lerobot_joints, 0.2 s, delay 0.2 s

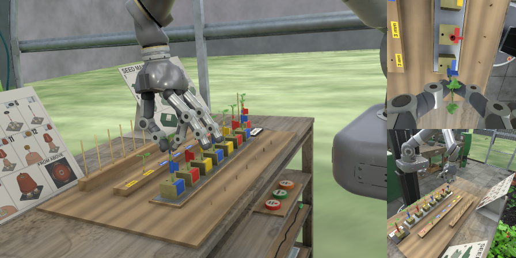R joints -66 49 -74 109 28 86 114, 525 121 147, -11 6 -99, -97 -21 9, 0, tips 0 -13 176, 30 106 171, 0 11 178, -30 105 170. Torso joints 813. Camera -17 679 381, 62 -74 -26, -78 -62 -8
{"j1.pos": -65.6, "j2.pos": 49.4, "j3.pos": -73.9, "j4.pos": 109.2, "j5.pos": 28.0, "j6.pos": 86.4, "j7.pos": 113.7, "grip.pos": 0, "thumb_x.pos": 0.0, "thumb_y.pos": -12.8, "thumb_z.pos": 175.8, "index_x.pos": 30.3, "index_y.pos": 106.4, "index_z.pos": 170.7, "middle_x.pos": 0.0, "middle_y.pos": 10.7, "middle_z.pos": 178.0, "ring_x.pos": -30.3, "ring_y.pos": 105.2, "ring_z.pos": 170.5, "t1.pos": 813.2}

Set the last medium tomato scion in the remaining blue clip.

{"j1.pos": -65.3, "j2.pos": 49.8, "j3.pos": -73.6, "j4.pos": 109.4, "j5.pos": 28.6, "j6.pos": 85.9, "j7.pos": 113.5, "grip.pos": 0, "thumb_x.pos": 0.0, "thumb_y.pos": -9.1, "thumb_z.pos": 174.6, "index_x.pos": 30.3, "index_y.pos": 106.3, "index_z.pos": 170.8, "middle_x.pos": 0.0, "middle_y.pos": 4.3, "middle_z.pos": 175.5, "ring_x.pos": -30.3, "ring_y.pos": 105.2, "ring_z.pos": 170.4, "t1.pos": 813.2}
